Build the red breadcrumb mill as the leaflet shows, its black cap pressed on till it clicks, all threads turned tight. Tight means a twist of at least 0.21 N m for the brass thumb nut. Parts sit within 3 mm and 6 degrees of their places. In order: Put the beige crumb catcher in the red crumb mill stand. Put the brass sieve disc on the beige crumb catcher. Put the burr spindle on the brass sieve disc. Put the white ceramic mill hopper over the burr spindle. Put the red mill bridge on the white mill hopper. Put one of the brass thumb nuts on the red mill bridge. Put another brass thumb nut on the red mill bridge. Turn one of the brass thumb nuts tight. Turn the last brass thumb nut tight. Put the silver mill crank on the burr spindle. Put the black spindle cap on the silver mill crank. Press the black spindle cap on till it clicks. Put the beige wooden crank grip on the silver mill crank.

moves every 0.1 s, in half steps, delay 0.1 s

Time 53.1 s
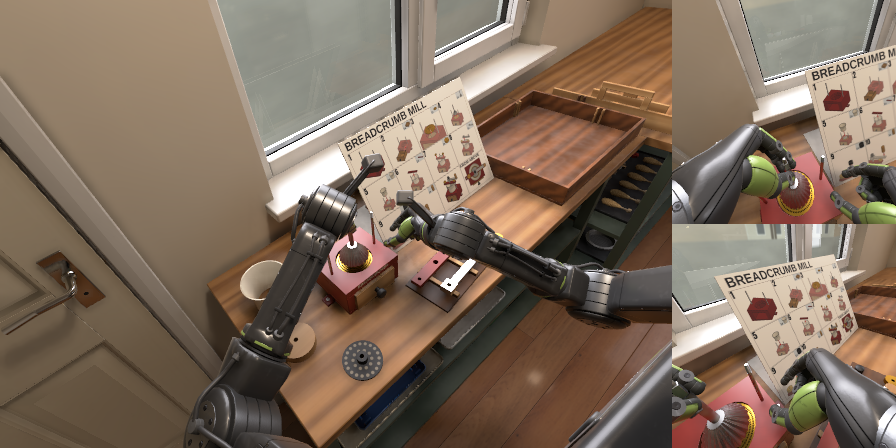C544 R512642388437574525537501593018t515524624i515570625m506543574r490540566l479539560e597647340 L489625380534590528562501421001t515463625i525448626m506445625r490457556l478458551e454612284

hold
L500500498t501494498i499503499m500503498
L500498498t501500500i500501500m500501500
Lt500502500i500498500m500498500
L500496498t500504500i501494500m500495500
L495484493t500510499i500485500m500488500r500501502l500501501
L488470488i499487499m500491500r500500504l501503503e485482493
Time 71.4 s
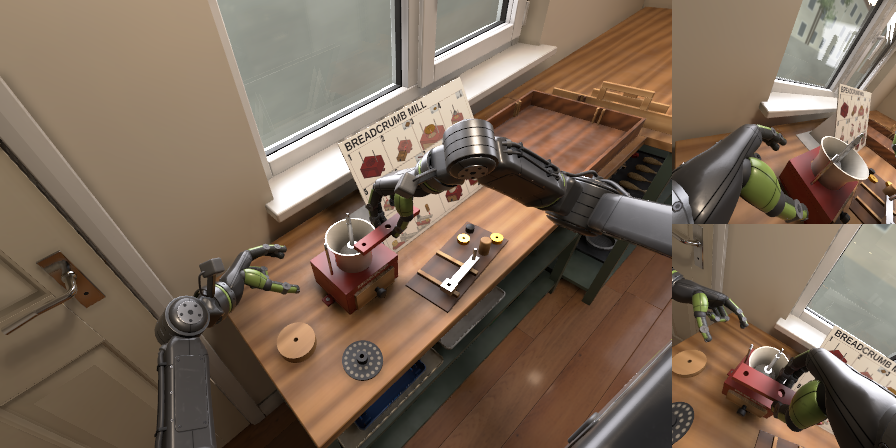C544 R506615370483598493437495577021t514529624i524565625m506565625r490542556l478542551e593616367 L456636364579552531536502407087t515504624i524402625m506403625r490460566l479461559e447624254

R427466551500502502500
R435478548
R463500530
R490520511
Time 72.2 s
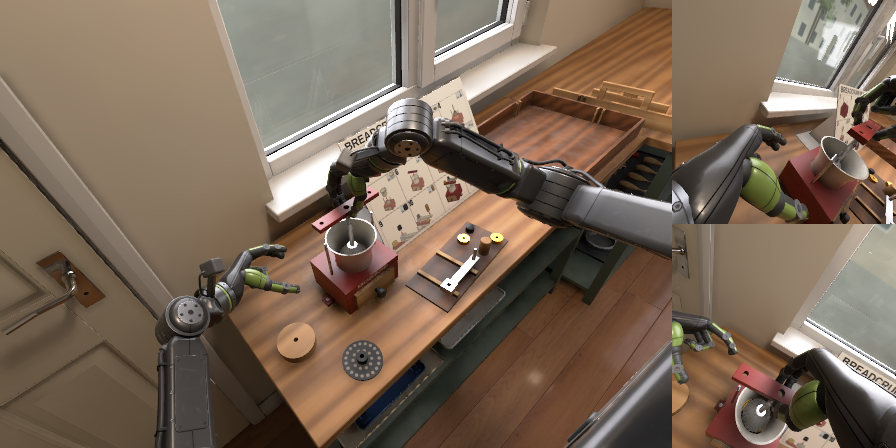C544 R490613381483598493438495578021t514530624i524565625m506565625r490542556l478542551e578609367 L456636364579552531536502407087t515504624i524402625m506403625r490460566l479461559e447624254

R502498498
hold
Rt503520493r500501500
R506496501
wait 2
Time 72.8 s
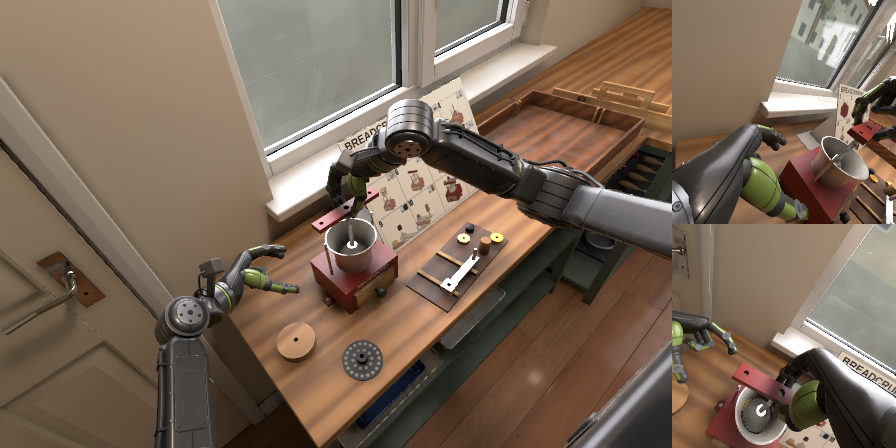C544 R490613381483598493438495578021t515530624i524565625m506565625r490543556l478542551e578609367 L456636364579552531536502407087t515504624i524402625m506403625r490460566l479461559e447624254

hold
R502498498502502498500
R502500498503504494500
R502502498503504494500
R502506498
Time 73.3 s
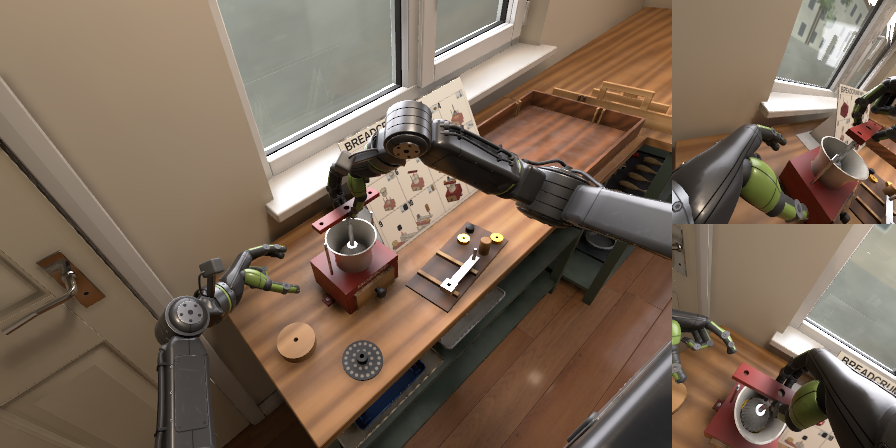C544 R490613381484599494439495579021t515530624i524565625m506565625r490543556l478542551e578609367 L456636364579552531536502407087t515504624i524402625m506403625r490460566l479461559e447624254

R502508498
R504508499
R504506499
R504506499
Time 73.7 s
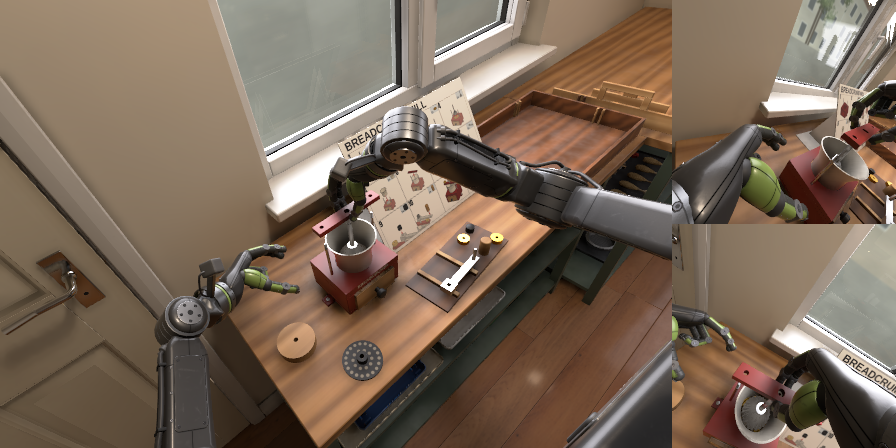C544 R490616381486599495440496580021t515530624i524565625m506565625r490543556l478542551e578609366 L456636364579552531536502407087t515504624i524402625m506403625r490460566l479461559e447624254

R502508498
R502508500
R502508500
R504508499
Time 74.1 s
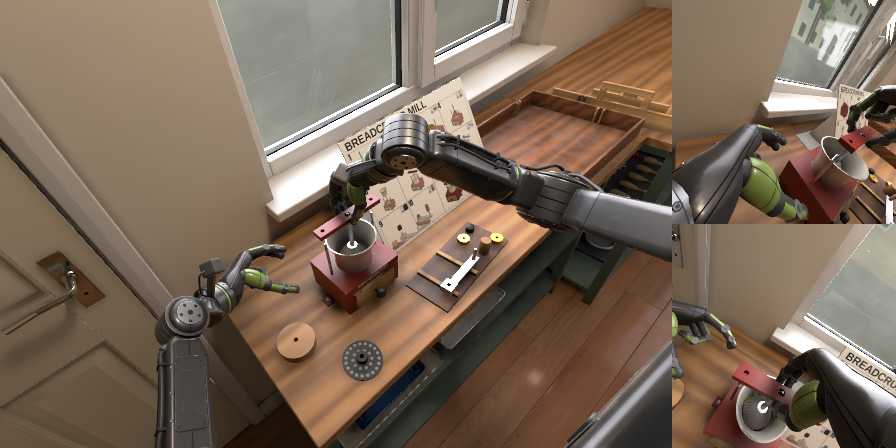C544 R490618381486599495440495580021t515530624i524565625m506565625r490543556l478542551e578611366 L456636364579552531536502407087t515504624i524402625m506403625r490460566l479461559e447624254

R504508499
R504508499
R502508498
R502506498
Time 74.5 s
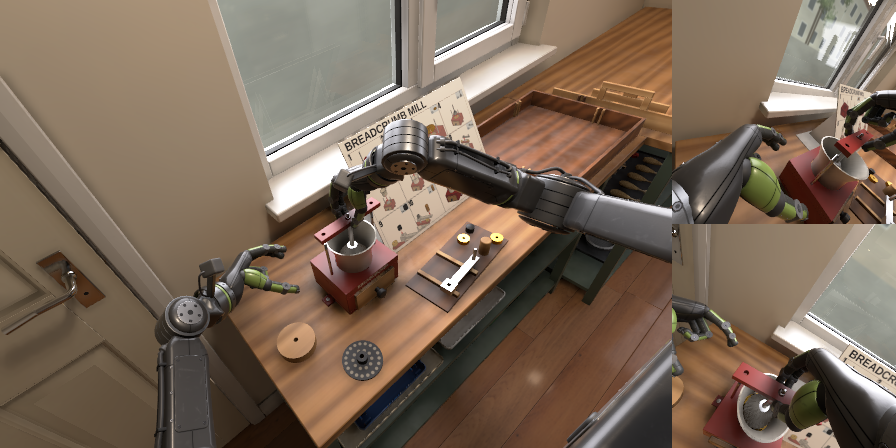C544 R490621381486599495440495580021t515530624i524565625m506565625r490543556l478542551e579612366 L456636364579552531536502407087t515504624i524402625m506403625r490460566l479461559e447624254

R502506498
R500506498
R500504498
hold
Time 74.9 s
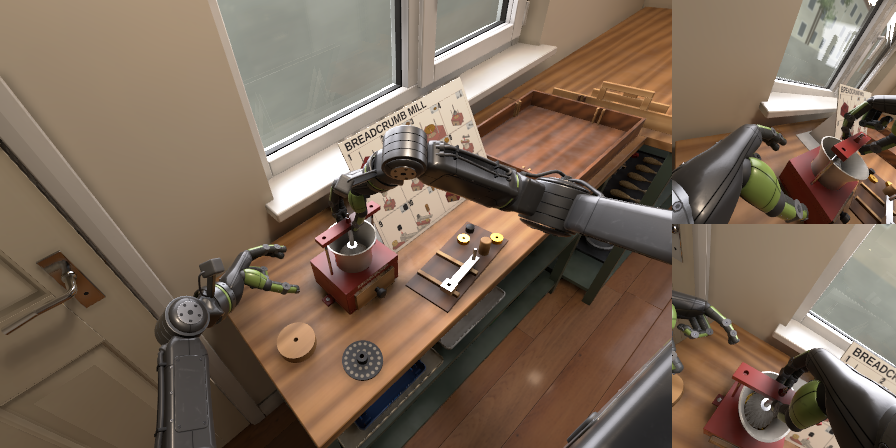C544 R490623381486599495440495580021t515530624i524565625m506565625r490543556l478542551e579613365 L456636364579552531536502407087t515504624i524402625m506403625r490460566l479461559e447624254

hold
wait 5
R504498501
R504502501498498500500
R504504501e506496503
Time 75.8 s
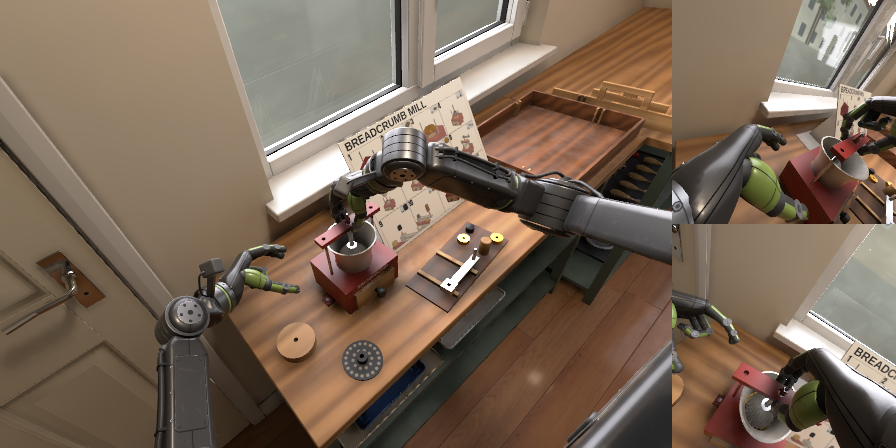C544 R490623381486599495440495580021t515530624i524565625m506565625r490543556l478542551e579614365 L456636364579552531536502407087t515504624i524402625m506403625r490460566l479461559e447624254

R504506501m499489495
R504506499
R503508496
R502506498
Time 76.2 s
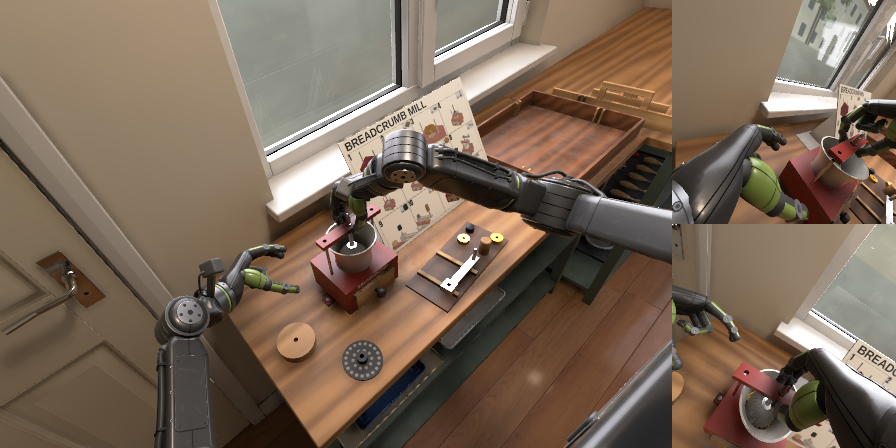C544 R490625381486599494439496579021t515529624i524565625m506565625r490543556l478542551e581614365 L456636364579552531536502407087t515504624i524402625m506403625r490460566l479461559e447624254

R502506498
R504506501
R502508500
R502508498
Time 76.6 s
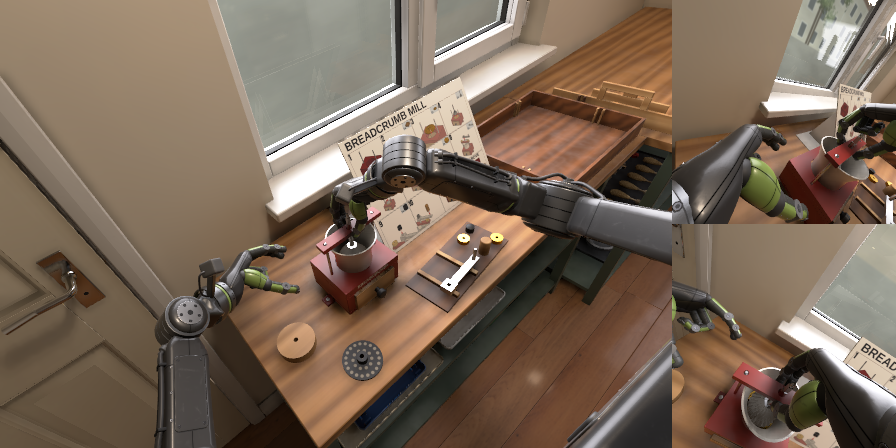C544 R490627381486599494439496579021t515529624i524565625m506565624r490543556l478542551e581615365 L456636364579552531536502407087t515504624i524402625m506403625r490460566l479461559e447624254

R503506496
R502506498
R502506498
R502502498
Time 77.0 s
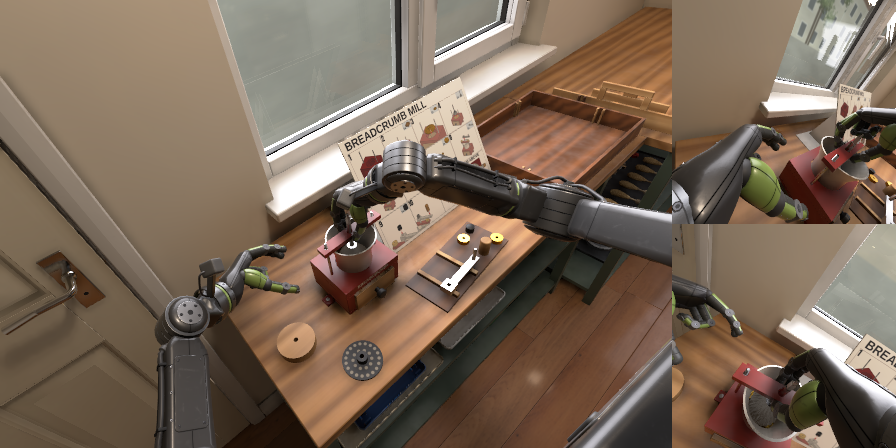C544 R490630381486599494439496579021t515529624i524565625m506565624r490543556l478542551e581616364 L456636364579552531536502407087t515504624i524402625m506403625r490460566l479461559e447624254

hold
R502498498
hold
Rt501520493m500490496
hold
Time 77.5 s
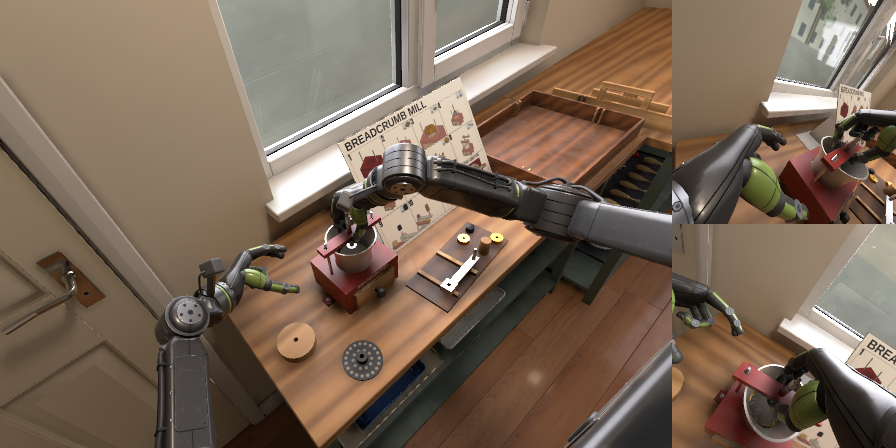C544 R490630381486599494439496579021t515529624i524565625m506565624r490543556l478542551e581617364 L456636364579552531536502407087t515504624i524402625m506403625r490460566l479461559e447624254

Rt501515495i499493498m500493497
Rt500505499i500498499m500497499
R502496498t500499500i500501500m500501500
Rt500497500i500503500m499503500
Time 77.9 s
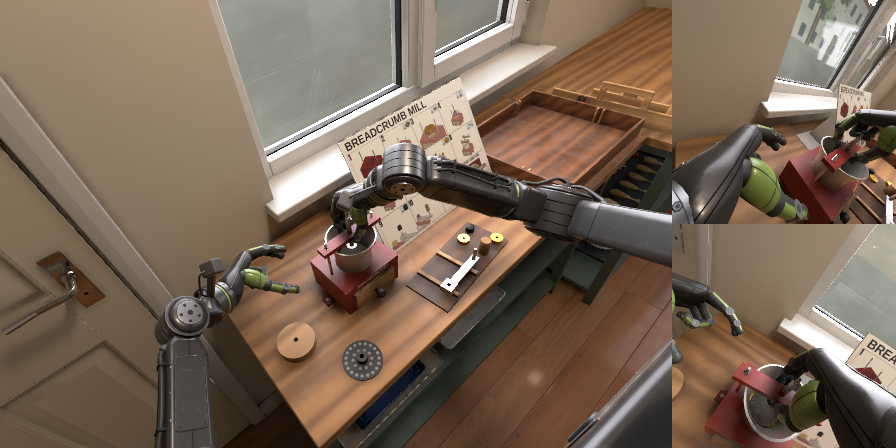C544 R490630381486599494439496579021t515529624i524565625m506565625r490543556l478542551e581617364 L456636364579552531536502407087t515504624i524402625m506403625r490460566l479461559e447624254

R502494500t500496500i500505500m499505500
R504482501t500492500i500507500m500507500r500498503l501498502
R506464501t500494500i500505500m500505500r500497504l500499502
R512442504r500500505l501498505
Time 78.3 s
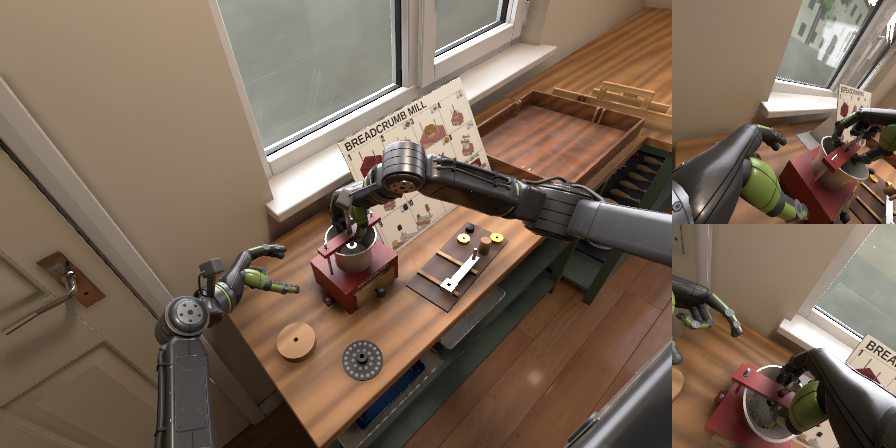C544 R490629381486599494439496579032t515524624i524571625m506571625r490542557l478541552e581616364 L456636364579552531536502407087t515504624i524402625m506403625r490460566l479461559e447624254

R520428513500498498500r500499503l500500504
R541442535503494496500i500500501m501500501r500500502l500499503
R564472555503492496500i500501501m501501501r500500502l500500502
R584498558503492496500r500500502
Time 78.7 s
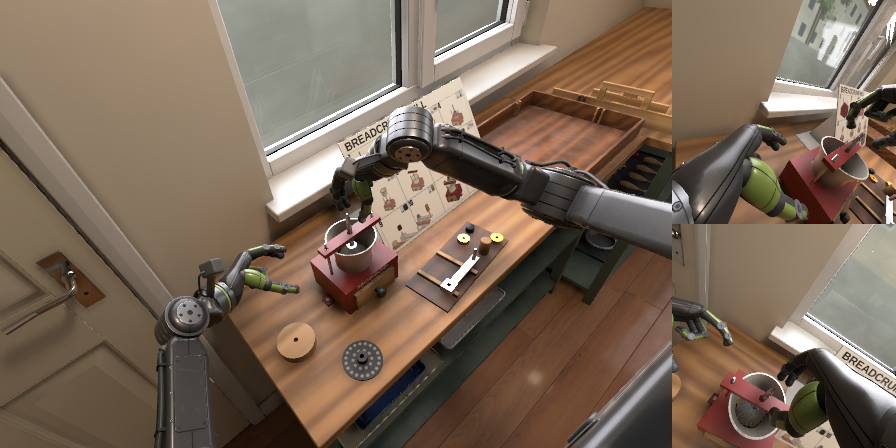C544 R494616385487599494437496578038t515520624i524573625m506573625r490541562l478540556e582609368 L456636364579552531536502407087t515504624i524402625m506403625r490460566l479461559e447624254

R594516548503490496500r500500502l500500502
R596532530503490496500r500500502
R595542513503492496500r500500502e596520497
R594544505503492496500l501500501
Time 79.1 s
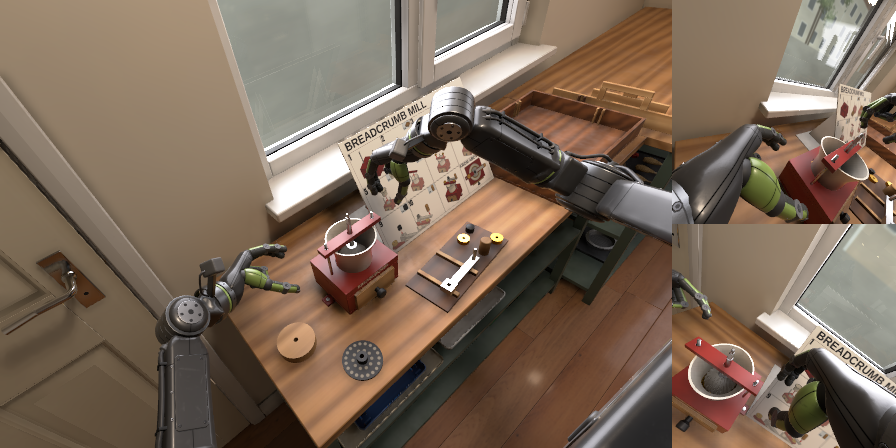C544 R513619395490599496432496573039t515520624i524574626m507574626r490541564l478540559e600612370 L456636364579552531536502407087t515504624i524402625m506403625r490460566l479461559e447624254

R597546504501492496500
R597546504501492496500
R597548504503492496500
R595546503503492496500
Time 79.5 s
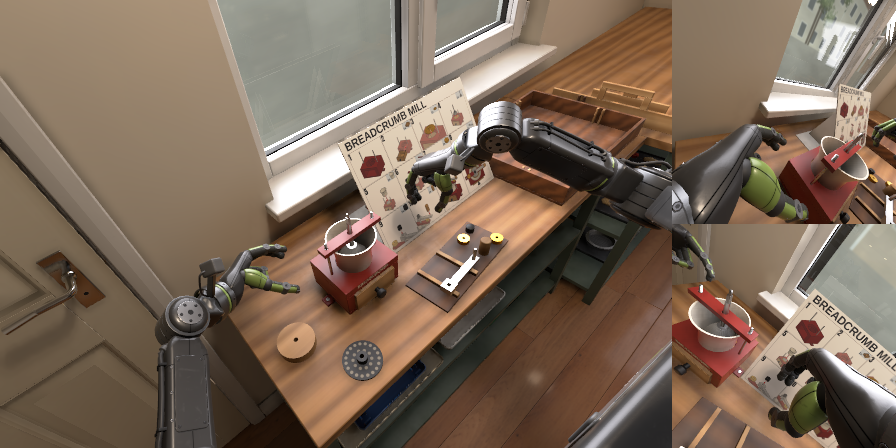C544 R534630397493600497427497569039t515520624i524574626m507574626r490541566l479540559e623616366 L456636364579552531536502407087t515504624i524402625m506403625r490460566l479461559e447624254

R597546504501492496500
R597546504503492496500
R595546503503494496500
R589544502501494496500
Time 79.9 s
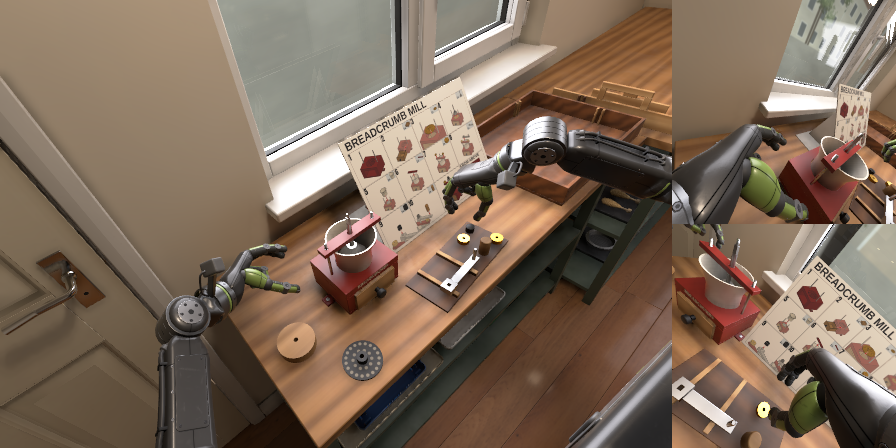C544 R555641398496600499423497564039t515520624i524574626m507574626r490541566l479540559e645613357 L456636364579552531536502407087t515504624i524402625m506403625r490460566l479461559e447624254

R579540503501494496500
R559528501503496496500
R538516500502496498500
R518506499
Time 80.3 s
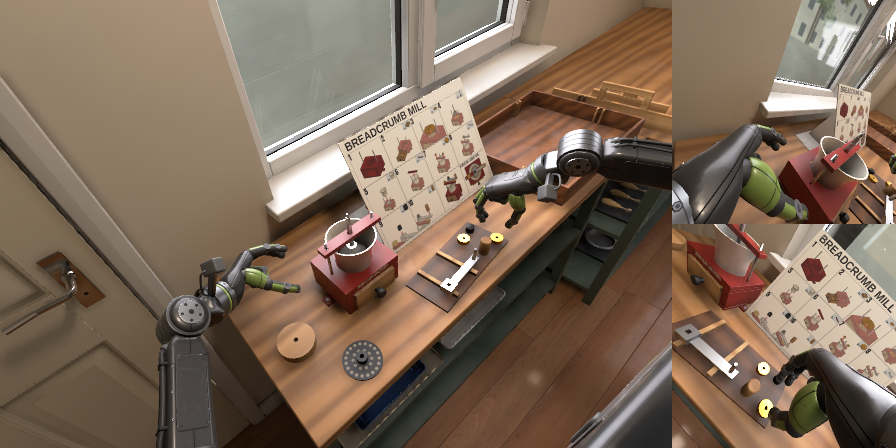C544 R572649399499600501421499561039t515520624i524574626m507574626r490541566l479540559e660604349 L456635364579552531536502407087t515504624i524402625m506403625r490460566l479461559e447624254

hold
R500500498
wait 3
R499498496
R497498495
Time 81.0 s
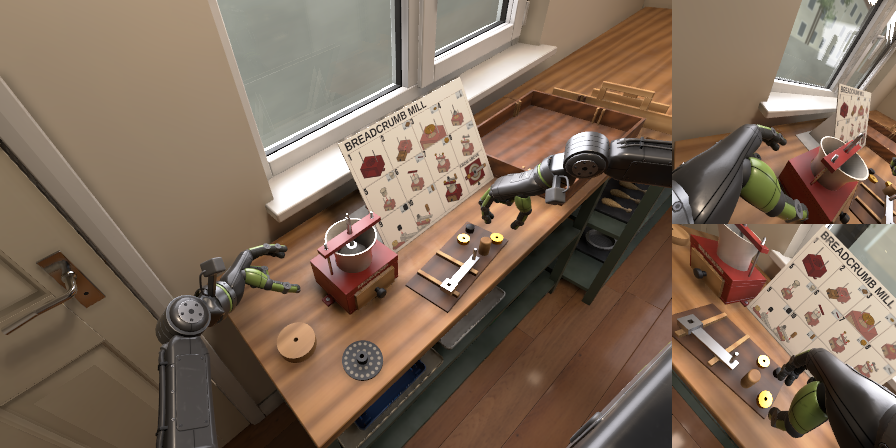C544 R575651399499600501420499560039t515520624i524574626m507574626r490541566l479540559e662602348 L456635364579552531536502407087t515504624i524402625m506403625r490460566l479461559e447624254

hold
hold
hold
R500512500
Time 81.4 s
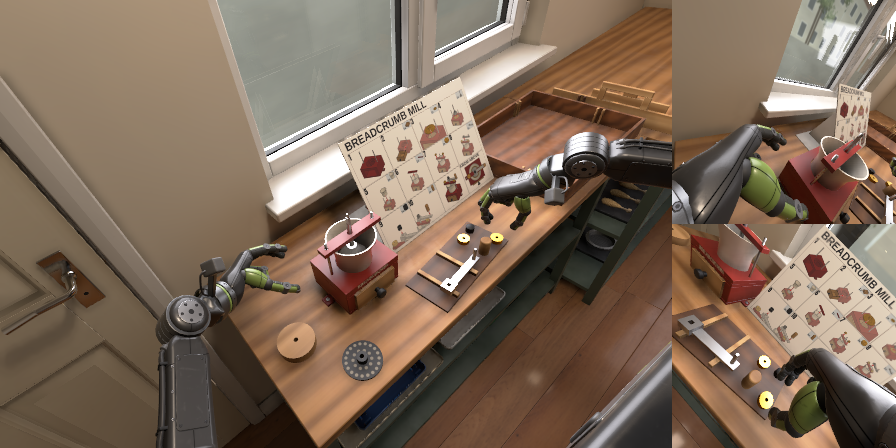C544 R574651399499600501420499560039t515520624i524574626m507574626r490541566l479540559e661602348 L456636364579552531536502407087t515504624i524402625m506403625r490460566l479461559e447624254

R500528500
R502546500
R502554500
R500548498
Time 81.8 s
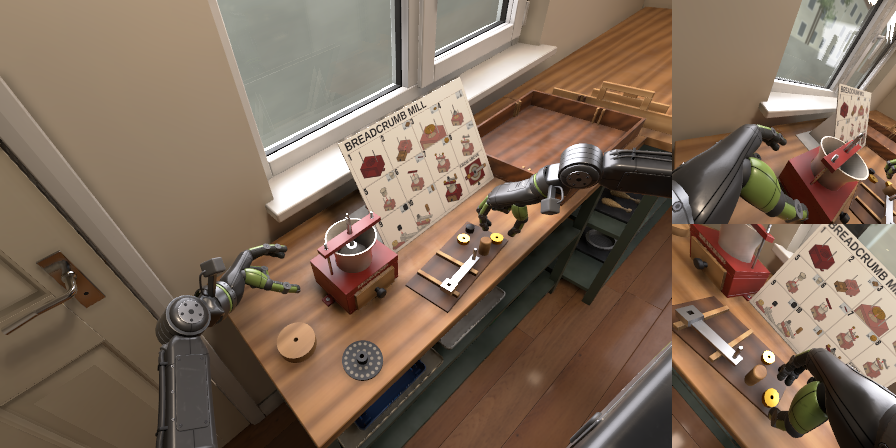C544 R574658399499600501420499560039t515520624i524574626m507574626r490541566l479540559e661605348 L456636364579552531536502407087t515504624i524402625m506403625r490460566l479461559e447624254

R498530498
R500514498
hold
hold
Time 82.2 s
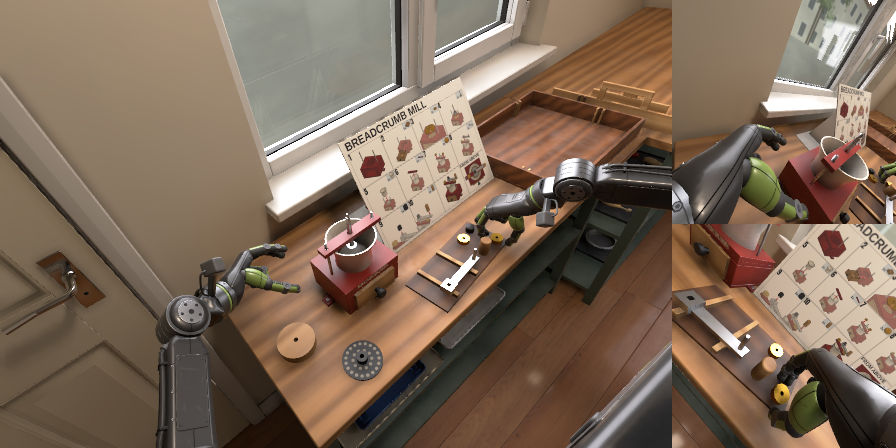C544 R574665399499600501420499560039t515520624i524574626m507574626r490541566l479540559e660608347 L456636364579552531536502407087t515504624i524402625m506403625r490460566l479461559e447624254

Rt500505501i500493500m500493500
Rt500511501i500487500m500487500
Rt500511500
Rt500506499
Rt501505499i499497499m499498499
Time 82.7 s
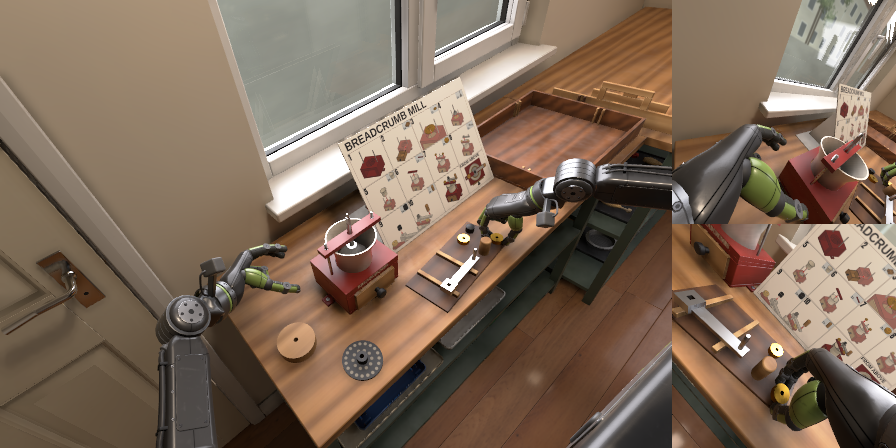C544 R574665399499600501420499560022t515527625i524564626m507564626r490541566l479540559e660608347 L456636364579552531536502407087t515504624i524402625m506403625r490460566l479461559e447624254

Rt501512497i499495498m499496498r500500498l500500498
Rt502518495i499492497m499493496r500500497
Rt502519494i499491497l501500497
Ri498489497m500492497r500500497
